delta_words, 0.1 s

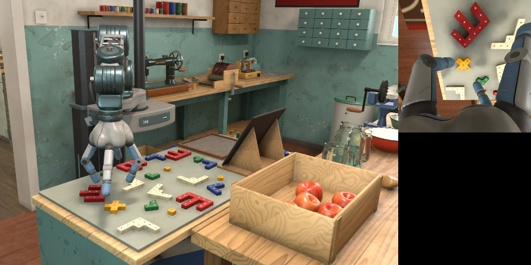R -217 407 943, 0 100 0, 100 0 9, 66, tips 0 -43 157, 124 0 138, 0 43 158, -124 0 138. Base. Camera 507, 1 28 96, 100 -3 0

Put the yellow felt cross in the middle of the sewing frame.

R down 11 near 2 open 1t500500500i500500499m500500500r500500499 B500500500
